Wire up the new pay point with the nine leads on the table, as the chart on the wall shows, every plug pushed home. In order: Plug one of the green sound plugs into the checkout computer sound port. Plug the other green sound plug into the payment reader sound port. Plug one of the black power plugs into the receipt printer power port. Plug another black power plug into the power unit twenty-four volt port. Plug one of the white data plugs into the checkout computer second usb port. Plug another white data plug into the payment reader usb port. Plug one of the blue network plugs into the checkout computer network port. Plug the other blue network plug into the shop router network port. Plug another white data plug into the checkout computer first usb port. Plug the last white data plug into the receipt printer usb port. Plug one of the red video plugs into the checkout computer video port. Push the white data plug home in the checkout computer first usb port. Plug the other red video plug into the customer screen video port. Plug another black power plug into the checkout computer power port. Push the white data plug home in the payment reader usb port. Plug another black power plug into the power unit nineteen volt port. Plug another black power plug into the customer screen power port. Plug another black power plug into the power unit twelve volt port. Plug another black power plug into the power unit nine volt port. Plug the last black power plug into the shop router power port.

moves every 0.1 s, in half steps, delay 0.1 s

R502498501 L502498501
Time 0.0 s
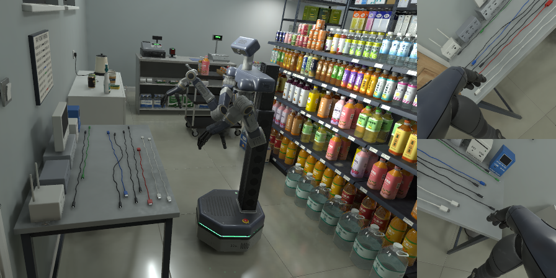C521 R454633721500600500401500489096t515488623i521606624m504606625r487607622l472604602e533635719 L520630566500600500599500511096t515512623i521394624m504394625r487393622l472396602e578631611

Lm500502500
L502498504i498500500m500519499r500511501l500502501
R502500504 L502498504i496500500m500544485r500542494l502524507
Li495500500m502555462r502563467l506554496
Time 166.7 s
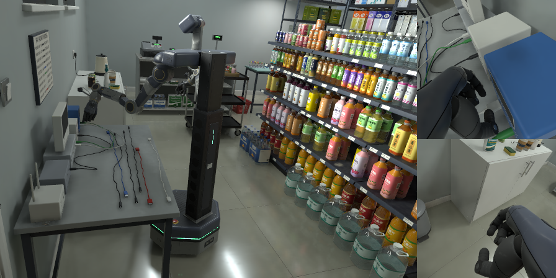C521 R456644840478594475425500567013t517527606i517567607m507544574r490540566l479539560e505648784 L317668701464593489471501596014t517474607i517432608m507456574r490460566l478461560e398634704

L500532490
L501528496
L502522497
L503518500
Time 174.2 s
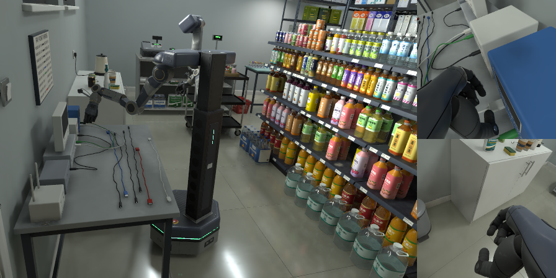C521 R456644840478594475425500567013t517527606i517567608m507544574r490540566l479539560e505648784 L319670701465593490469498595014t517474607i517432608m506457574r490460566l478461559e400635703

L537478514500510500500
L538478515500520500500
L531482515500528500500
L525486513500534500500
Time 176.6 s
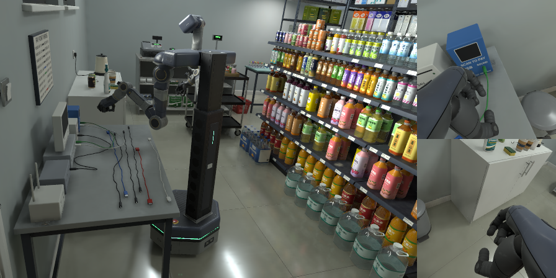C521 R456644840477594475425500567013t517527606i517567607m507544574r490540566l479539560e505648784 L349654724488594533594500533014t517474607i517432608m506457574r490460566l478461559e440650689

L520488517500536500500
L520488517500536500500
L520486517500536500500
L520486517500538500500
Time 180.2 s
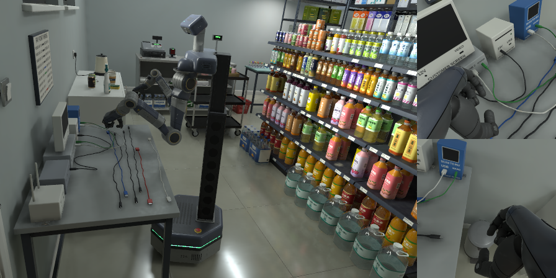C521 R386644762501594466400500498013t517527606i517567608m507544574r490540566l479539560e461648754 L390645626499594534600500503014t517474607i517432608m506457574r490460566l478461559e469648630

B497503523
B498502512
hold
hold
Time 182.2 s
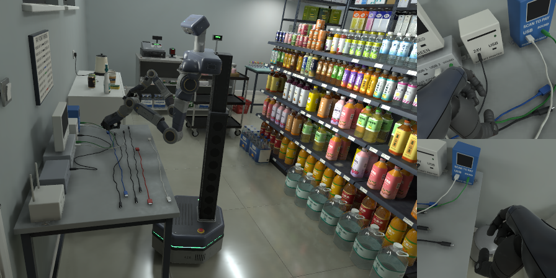C521 R384644756502594466400500493013t517527606i517567608m507544574r490540566l479539560e459648752 L368665676486594532592500539013t517473606i517432607m506457574r490460566l479461560e465648636

L464538580502484501500
L466542579502484501500e437478519
L469540574502486501500
L481524543500490500500
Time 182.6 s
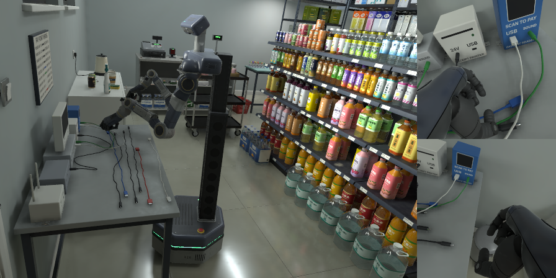C521 R384644756502594466400500493013t517527606i517567607m507544574r490540566l479539560e459648752 L360674693483593531587500549013t517473606i517432607m506457574r490460566l479461560e452644640

L495506514
L501498498502500501500
hold
hold
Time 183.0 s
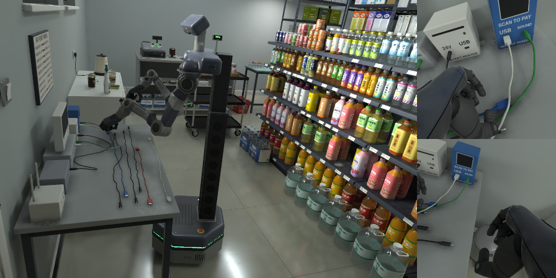C521 R385644756502594466400500493013t517527606i517567607m507544574r490540566l479539560e459648752 L359675695482593531587500550013t517473606i517432607m506457574r490460566l479461560e451643641

hold
hold
hold
L501498498
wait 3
L496504516t501495500i501505500
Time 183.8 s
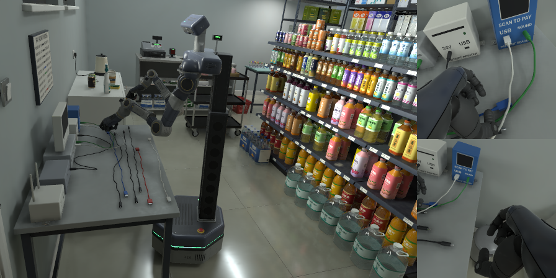C521 R384644756502594466400500493013t517527606i517567607m507544574r490540566l479539560e459648752 L359675695482593531587500550013t517473606i517432607m506457574r490460566l479461560e451643641

L490510537
L489514546500498500500
L487514545t500498500i500505500
L487512545
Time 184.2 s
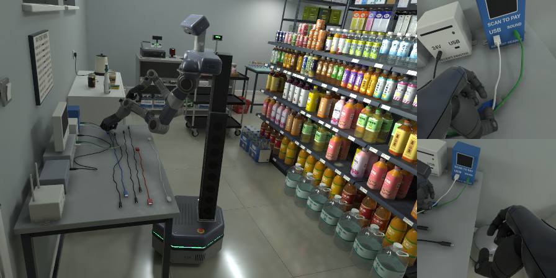C521 R384644756502594466400500493013t517527606i517567607m507544574r490540566l479539560e459648752 L356679704482593531586500551006t518468606i518438608m506457574r490460566l479461560e445640646

L490512542t499499500i500505500
L493520527500498500500t500498500i501505500
L498524513t500497500i501505500
L501524506t500497500i500505500
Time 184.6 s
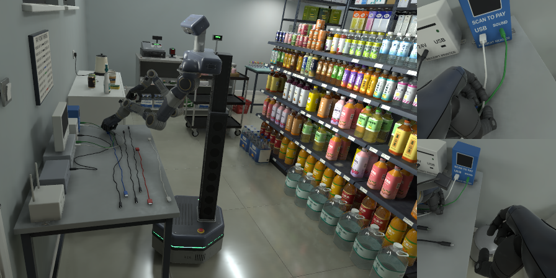C521 R384644756502594466400500493013t517527606i517567607m507544574r490540566l479539560e459648752 L354683711482593530586500551001t517466606i519443608m506457574r490460566l479461560e441637651

L504522501t500497500i500505500
L510518503t500497500i500500501
L518518506t500497500i500499500
L523518509t500497500
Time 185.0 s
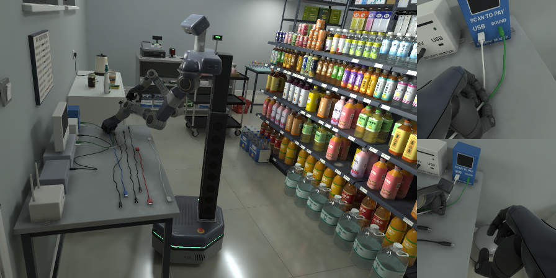C521 R385644756502594466400500493013t517527606i517567607m507544574r490540566l479539560e459648751 L354684711480593530586501551000t518463607i519443608m506457574r490460566l479461560e441637651

L525516510t500496500
L523504506t500496500i500501500
L519490501t500507500i500498499
L514484483t500514500i499494498
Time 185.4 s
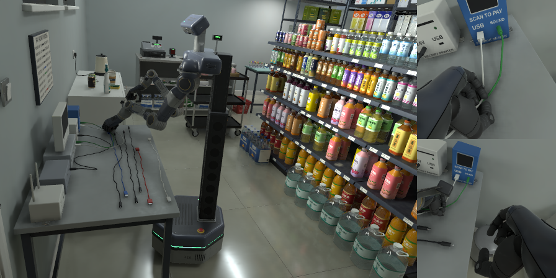C521 R384644756503594466400500493013t517527606i517567607m507544574r490540566l479539560e459648751 L357683712481593530586501551000t518460607i518438609m506457574r490460566l479461560e442638651

L511482468i499493498
L506480457i499495500
L506482455
L507484456
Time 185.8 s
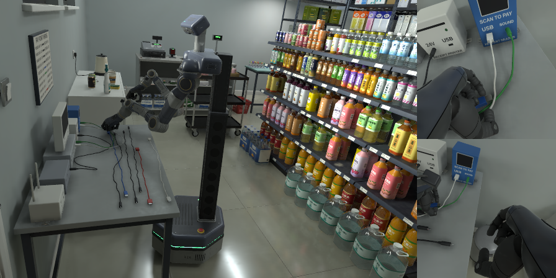C521 R385644756502594466400500493013t517527606i517567607m507544574r490540566l479539560e459648752 L358679704482593531586500551013t518473607i517432608m506457574r490460566l479461560e446641646

L506484457e514510473
L506484457
L506486460
L505490476
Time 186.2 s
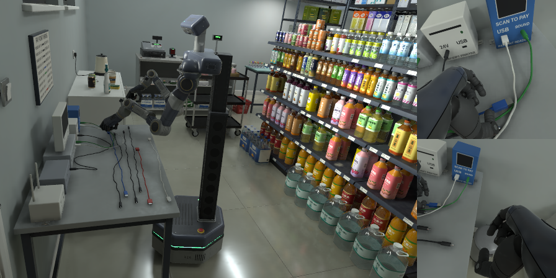C521 R384644756502594466400500493013t517527606i517567607m507544574r490540566l479539560e459648752 L359676695482593531586500551013t518473607i517432608m506457574r490460566l479461560e450643641

hold
hold
hold
L499504519t500495500i501505500
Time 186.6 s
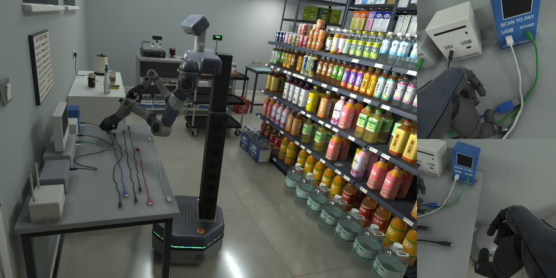C521 R384644756502594466400500493013t517527606i517567607m507544574r490540566l479539560e459648752 L359675694482593531586500551013t518473607i517432608m506457574r490460566l479461560e451643641

L495512541
L494514550500502500500i500505500
L492512549i500505500
L493512547i500505500
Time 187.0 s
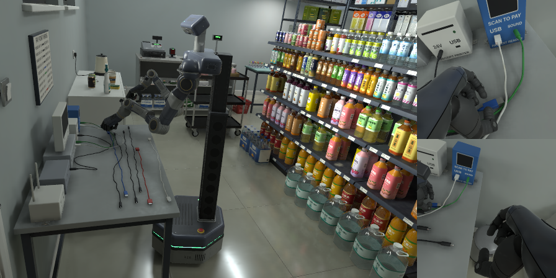C521 R384644756502594466400500493013t517527606i517567607m507544574r490540566l479539560e459648752 L358678704482593531586500551006t518468607i518438608m506457574r490460566l479461560e445640646

L494514545t500499500i501505500
L497520532t500497500i501505500
L498524516t500496500i501505500
L501524506i500505500
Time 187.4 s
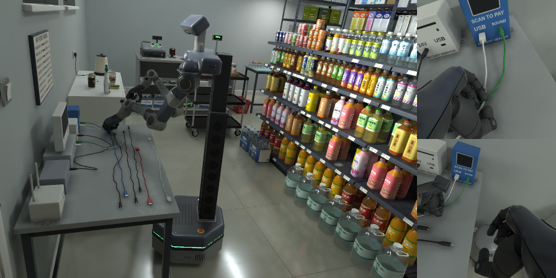C521 R384644756502594466400500493013t517527606i517567608m507544574r490540566l479539560e459648752 L356683712482594531586500551000t518466607i519444608m506457574r490460566l479461560e442638651

L502520501t500497500i500505500
L510520503t500497499i501505499
L516520504t500497500i501505499
L521518508t500496500i500501499
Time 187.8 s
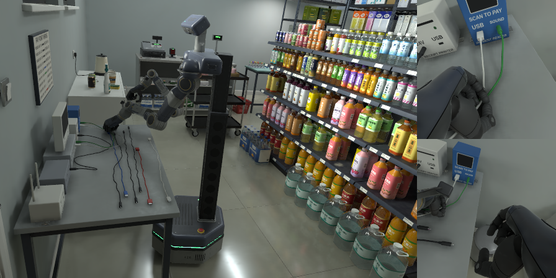C521 R385644756502594466400500493013t517527606i517567608m507544574r490540566l479539560e459648752 L356684712481593530586502551000t518462606i520448608m506457574r490460567l479461560e442637651

L523516509t500496500
L520506507t500495500
L514494501t500504500i500496499
L509486487t500513501i498486499
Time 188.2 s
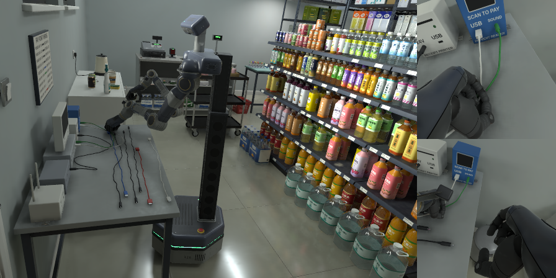C521 R384644756503594466400500493013t517527606i517567608m507544574r490540566l479539560e459648752 L359683714482594530586501550000t518459607i519445608m506457574r490460567l479461560e443638651

L506482475t500515500i498483498
L505482466i499490500
L502484462i500498500
L502486462e510506475
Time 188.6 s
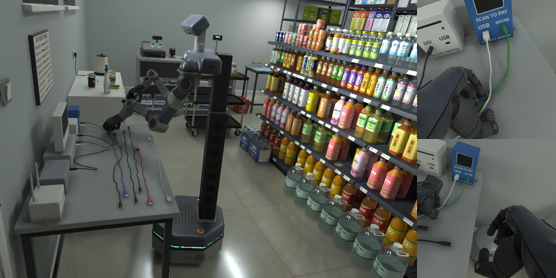C521 R385644756502594466400500493013t517527606i517567607m507544574r490540566l479539560e459648752 L360680707482593531586500551014t518473607i517431607m506457574r490460566l479461560e446641647

L504486464i500502500
L504486464
L504486464
L504486464
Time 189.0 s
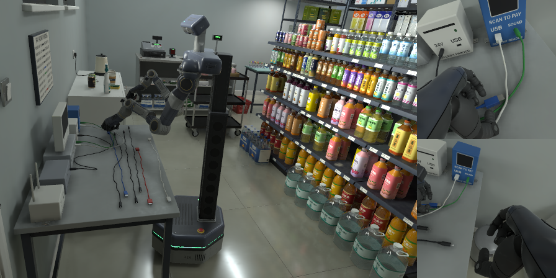C521 R384644756502594466400500493013t517527606i517567608m507544574r490540566l479539560e459648752 L360677699482593531586500551014t518474607i517433608m506457574r490460566l479461560e449642643

L503488465
L504492478
hold
hold
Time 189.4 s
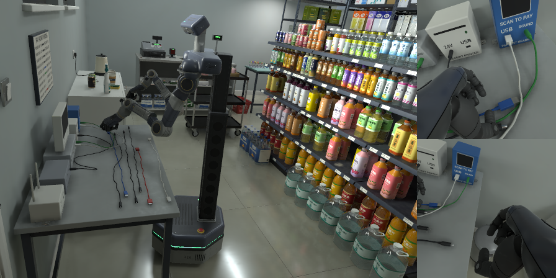C521 R385644756503594466400500493013t517527606i517567607m507544574r490540566l479539560e459648752 L360675695482593531586500551014t518474607i517433608m506457574r490460566l479461560e452643641

hold
L491518516499502502500t500498499i500502500
L483534530t500492497i501507497m500500498r500500498l500500498
L486540527t500497499i500503499m500499500r500500499l500500499
L492536514t500492497i501507497m500500498r500500498l500500498
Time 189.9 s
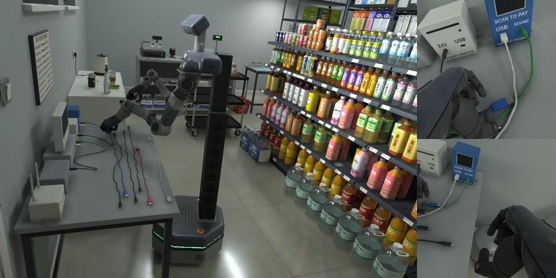C521 R385644756502594466400500493013t517527606i517567607m507544574r490540566l479539560e459648752 L358680699482594530587501550008t518470605i518437606m506457573r490460565l478461559e448642643

L499530504t500503501i500497502m500500502r500500501l501500501
L504530498t500502503i500502502
L504528495t499502505i499498502
L504526495500500497500
